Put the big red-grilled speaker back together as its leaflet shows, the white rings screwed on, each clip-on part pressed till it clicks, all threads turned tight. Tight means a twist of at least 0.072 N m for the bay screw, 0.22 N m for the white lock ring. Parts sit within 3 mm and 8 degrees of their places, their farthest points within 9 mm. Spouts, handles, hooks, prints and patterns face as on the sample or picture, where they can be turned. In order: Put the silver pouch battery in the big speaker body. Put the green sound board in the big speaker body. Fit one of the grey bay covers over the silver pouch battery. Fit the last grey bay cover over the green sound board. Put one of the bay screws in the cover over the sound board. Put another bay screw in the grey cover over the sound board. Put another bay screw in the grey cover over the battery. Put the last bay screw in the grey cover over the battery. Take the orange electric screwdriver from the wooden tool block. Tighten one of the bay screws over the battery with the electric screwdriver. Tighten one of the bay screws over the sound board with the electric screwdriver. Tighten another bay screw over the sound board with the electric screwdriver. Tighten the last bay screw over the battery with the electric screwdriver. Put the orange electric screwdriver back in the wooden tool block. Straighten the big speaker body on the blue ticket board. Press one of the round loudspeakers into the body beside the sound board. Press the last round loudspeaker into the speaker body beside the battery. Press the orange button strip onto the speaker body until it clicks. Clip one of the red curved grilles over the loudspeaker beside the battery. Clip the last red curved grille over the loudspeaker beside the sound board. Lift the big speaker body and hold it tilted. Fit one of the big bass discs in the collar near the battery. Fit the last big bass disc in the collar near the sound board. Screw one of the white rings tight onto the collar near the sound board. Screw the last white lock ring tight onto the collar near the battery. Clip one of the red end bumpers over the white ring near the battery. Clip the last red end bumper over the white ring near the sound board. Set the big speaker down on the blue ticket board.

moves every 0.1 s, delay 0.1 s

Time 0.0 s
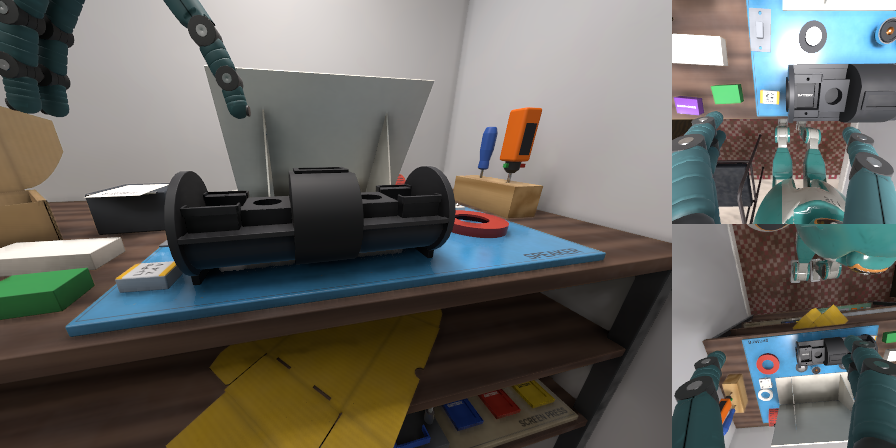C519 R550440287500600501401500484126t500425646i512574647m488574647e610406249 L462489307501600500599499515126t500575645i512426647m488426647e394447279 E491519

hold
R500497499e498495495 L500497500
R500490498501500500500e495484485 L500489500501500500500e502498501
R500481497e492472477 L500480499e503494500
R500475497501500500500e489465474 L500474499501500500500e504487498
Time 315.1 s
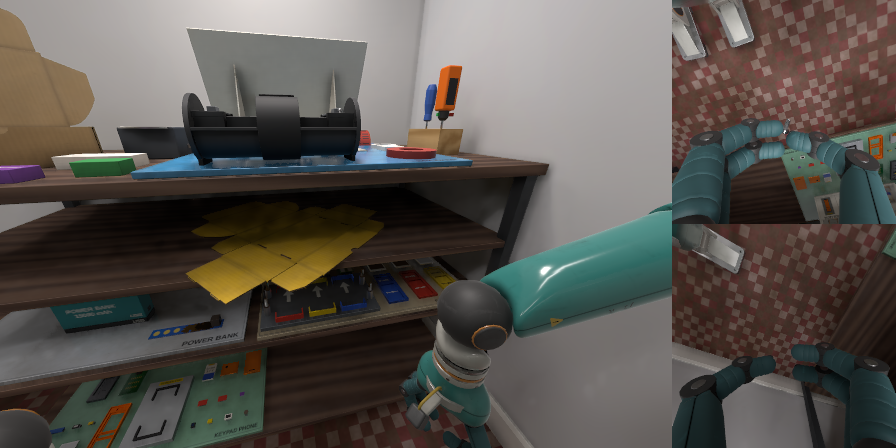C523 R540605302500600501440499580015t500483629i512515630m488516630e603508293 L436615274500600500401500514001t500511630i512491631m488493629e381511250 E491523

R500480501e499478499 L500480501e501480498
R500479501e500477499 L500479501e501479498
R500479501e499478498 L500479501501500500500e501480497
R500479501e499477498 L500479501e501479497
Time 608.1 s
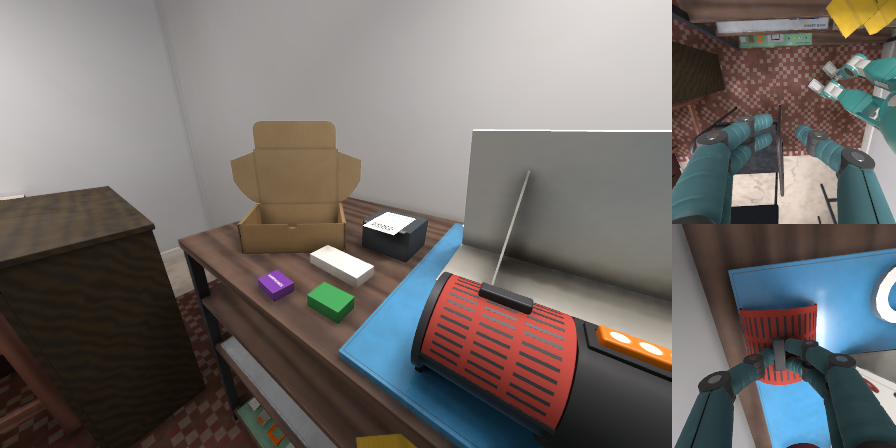C523 R680548318500600500431500428009t500482646i512508646m488508646e630476264 L426504279502600498570498428025t500522645i512480647m488479647e371461230 E491523

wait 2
R500495500
R500488500
R498478501
R492469502
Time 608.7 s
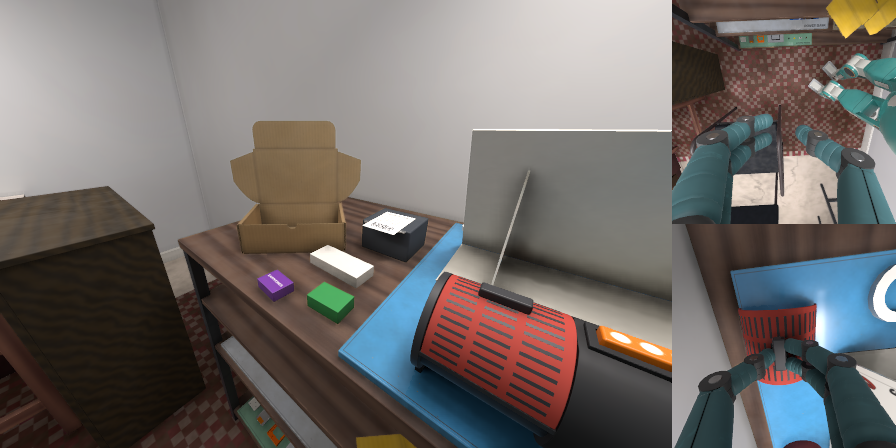C523 R680544318500600500431500428009t500482646i512508646m488508646e631471262 L426504279502600498570498428025t500522645i512480647m488479647e371461230 E491523

R483461503
R473457505
R468455506
R466455507
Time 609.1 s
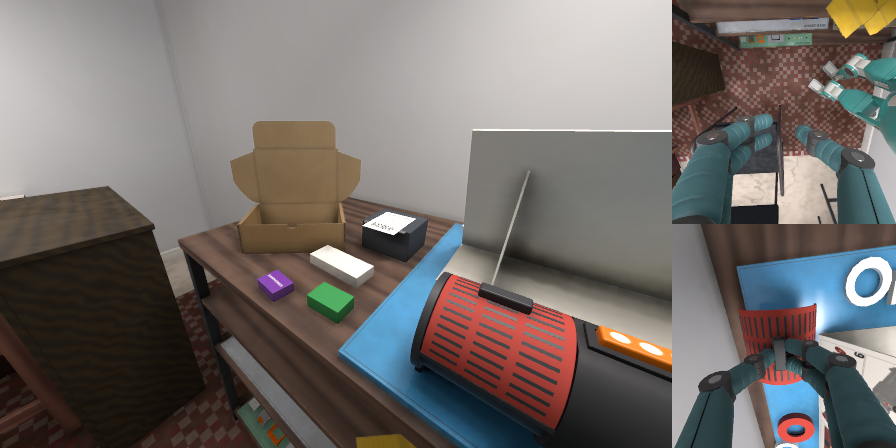C523 R671527320500600500431501428009t500482646i512508646m488508646e635457254 L426504279502600498570498428025t500522645i512480647m488479647e371461230 E491523

R466456506499499500500
R467456506
R467456507
R466456507
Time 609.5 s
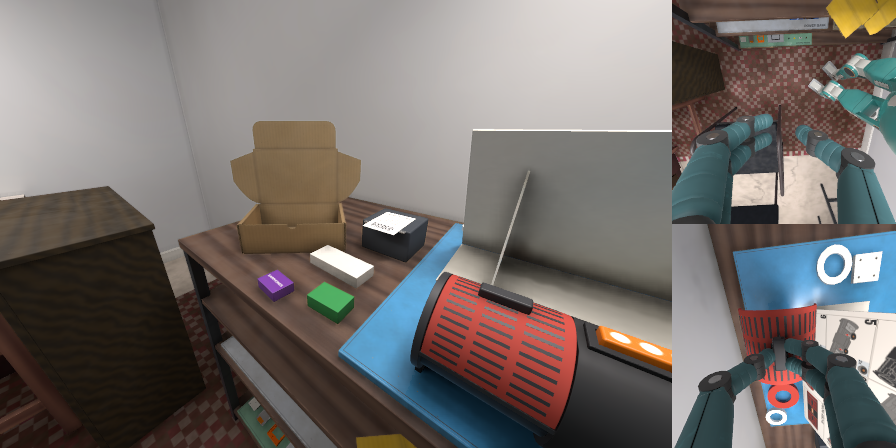C523 R656507323501600500431501427009t500482646i512508646m488508646e635450251 L426504279502600498570498428025t500522645i512480647m488479647e371461230 E491523

R466456507
R467456507
R467456507
R466456506
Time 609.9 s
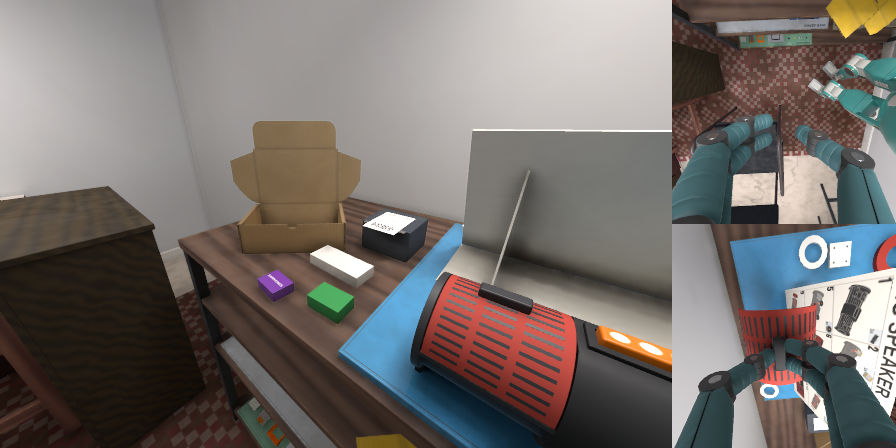C523 R641487326501600500431500427009t500482646i512508646m488508646e632446254 L426504279502600498570498428025t500522645i512480647m488479647e371461230 E491523

R463459505
R459464504
R453477500e491490510
R448489496e495492503
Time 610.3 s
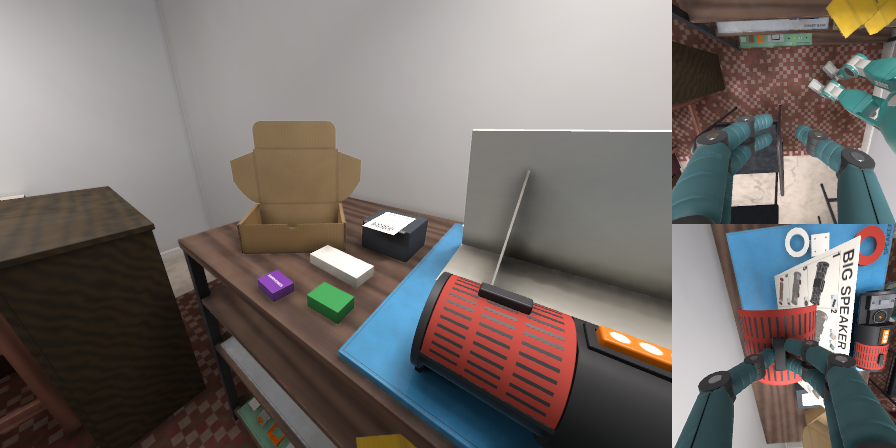C523 R627472328500600500431500427009t500482646i512508646m488508646e628443259 L426504279502600498570498428025t500522645i512480647m488479647e371461230 E491523

R446496494500500500500
R446499493
R445500492
R444500492
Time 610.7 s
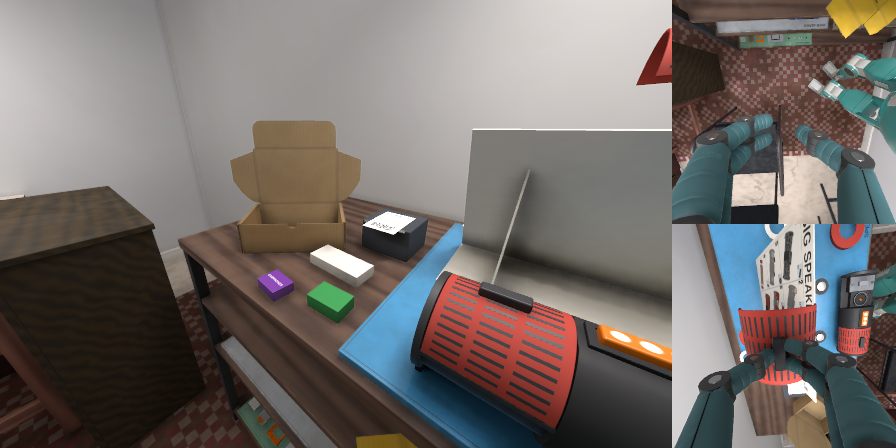C523 R600468325501600500431501427009t500482646i512508646m488508646e625441263 L426504279502600498570498428025t500522645i512480647m488479647e371460230 E491523

R445500493499500500500e485492515
R445500493e483490515
R445500493e481492517
R445502492e479495519
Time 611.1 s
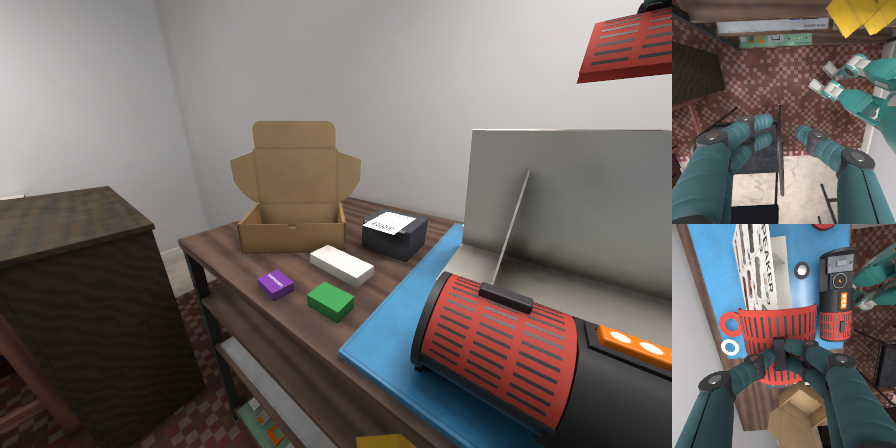C523 R575468322501600500431501427009t500482646i512508646m488508646e617437270 L426504279502600498570498428025t500522645i512480647m488479647e371461230 E491523

R448506490e480496517
R454515487
R471530481
R489542477
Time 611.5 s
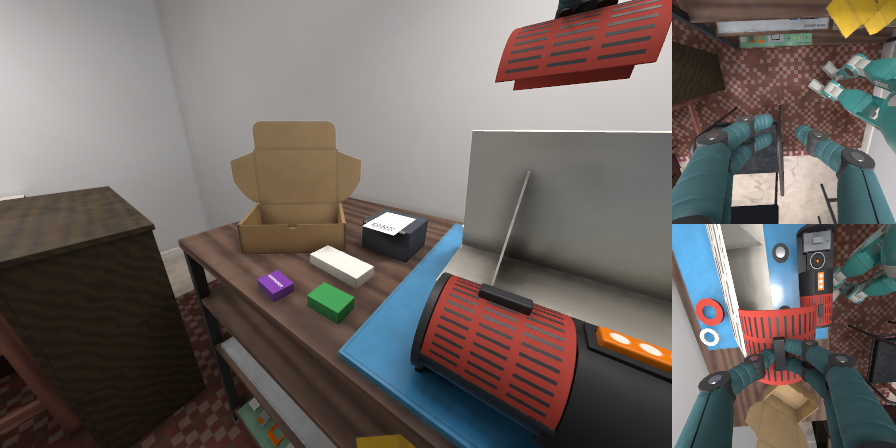C523 R553474317501600500431501427009t500482646i512508646m488508646e612438275 L426504279502600498570498428025t500522645i512480647m488479647e371461230 E491523

R501548475
R504548476
R503542479
R502534483
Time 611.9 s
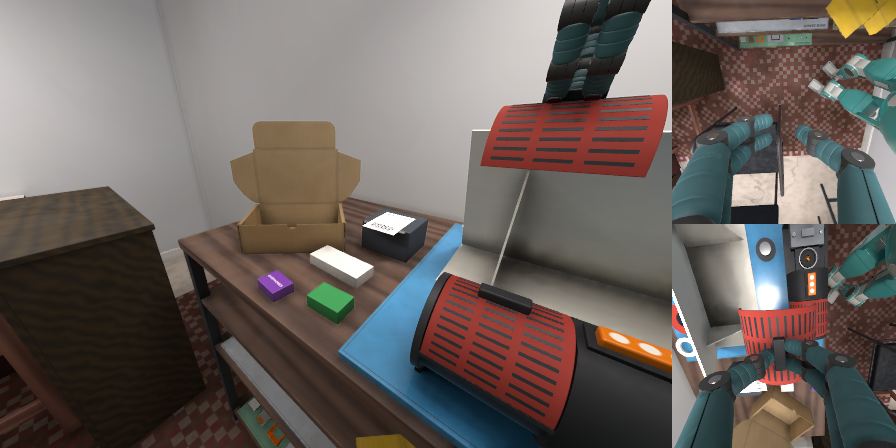C523 R553494306501600500431500427009t500482646i512508646m488508646e619444272 L426504279502600498570498428025t500522645i512480647m488479647e371461230 E491523

R502523488
R502514493
R501507497
hold
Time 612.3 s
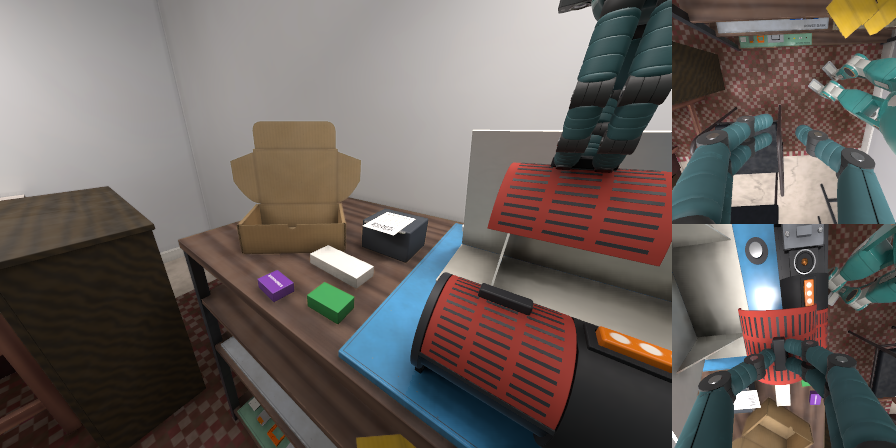C523 R554504302500600500431500427009t500482646i512508646m488508646e621447270 L426504279502600498570498428025t500522645i512480647m488479647e371461230 E491523

hold
hold
B500500497
B500500487
Rt500516493i500490496 B501500473
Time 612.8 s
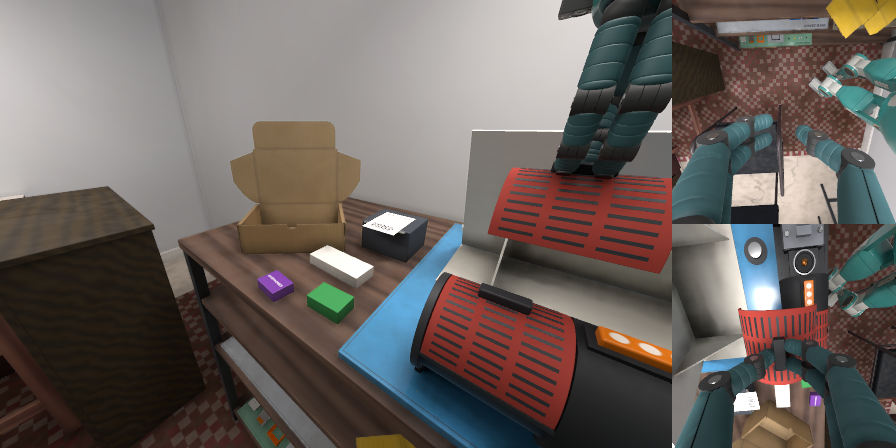C523 R554504302500600500431500427009t500482646i512508646m488508646e622447269 L426504279502600498570498428025t500522645i512480647m488479647e371461231 E491523

B501500460
B501499449
B502499439
B502499432
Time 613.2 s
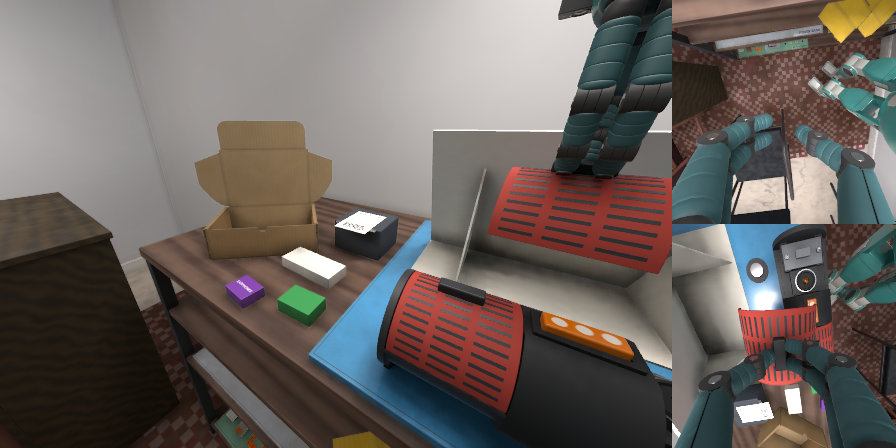C523 R554504302500600500431500427009t500483645i512508646m488508647e623447267 L426504279502600498570498428025t500522645i512480647m488479647e372461234 E491523

B502500428
B502500427
B502499429
B502499434
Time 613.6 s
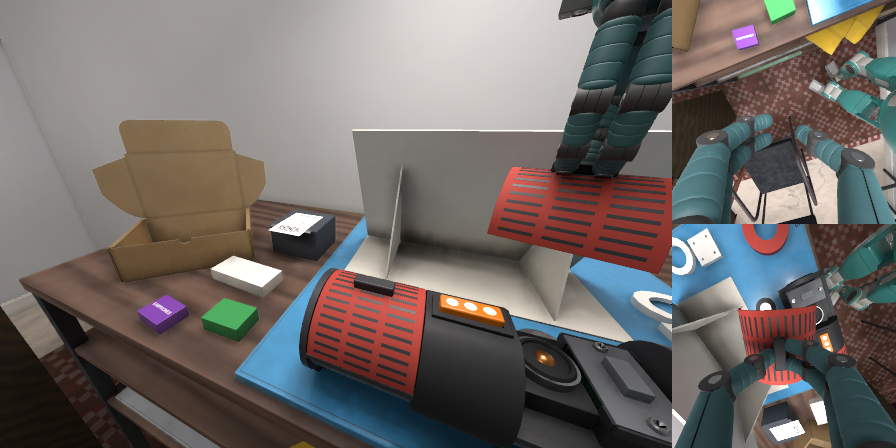C523 R554504302500600500431500427009t500483645i512508646m488508647e623447267 L426504279502600498570498428025t500522645i512480647m488479647e372461234 E491523

B501499441
B501500450
B501500461
R499499500 B501500475
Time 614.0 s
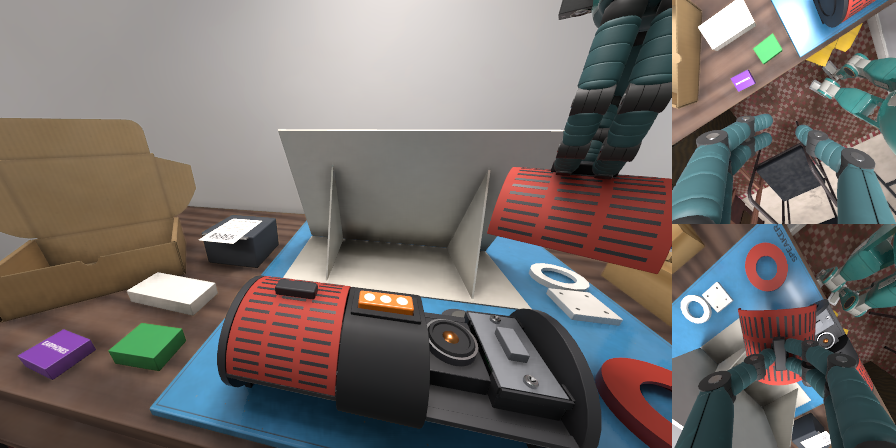C523 R554504302500600500431500427009t500483645i512508646m488508647e622447269 L426504279502600498570498428025t500522645i512480647m488479647e371461232 E491523

B500500489
hold
hold
hold
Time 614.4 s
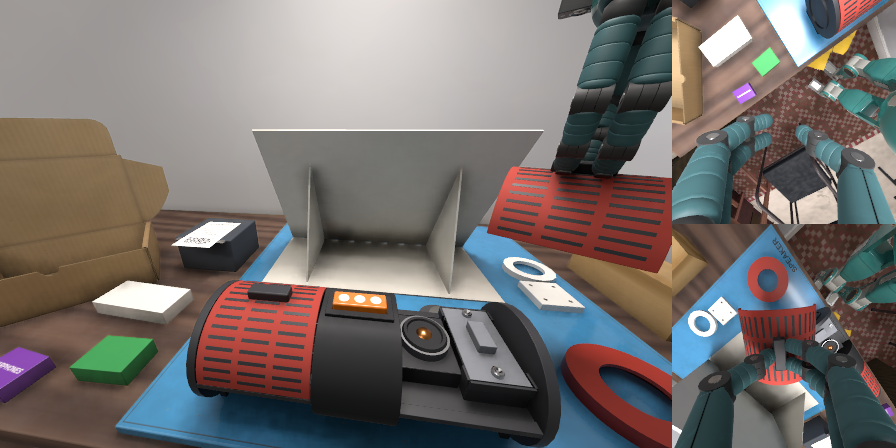C523 R553504302500600500431500427009t500483645i512508646m488508647e621447270 L426504279502600498570498428025t500522645i512480647m488479647e371461230 E491523

hold
hold
R497502498500498500500
R492504496500495500500
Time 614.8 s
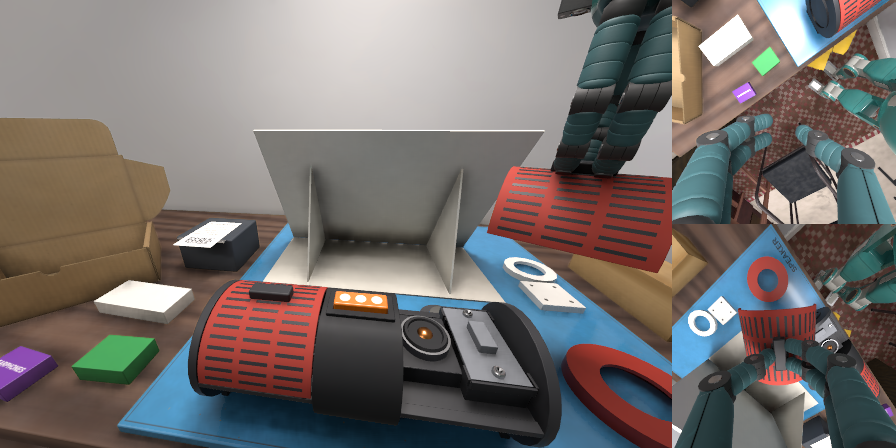C523 R553504302500600500432500427009t500483645i512508646m488508647e621447270 L426504279502600498570498428025t500522645i512480647m488479647e371461230 E491523

R485509494500490500500
R478513491500485501500
R470518487500480501500
R463521484500477501500
